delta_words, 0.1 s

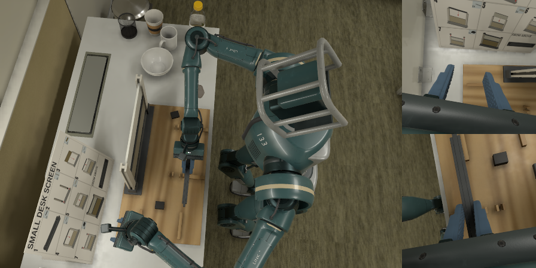R 5 1312 440, -4 87 -49, -100 0 8, 17. L -218 1189 189, -51 85 14, 27 -1 96, 50. Base. Camera 1443, 4 91 41, 100 -4 0

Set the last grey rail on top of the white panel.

R left 37 up 49 away 19 tipaway 0 close 17 L right 0 tipaway 0
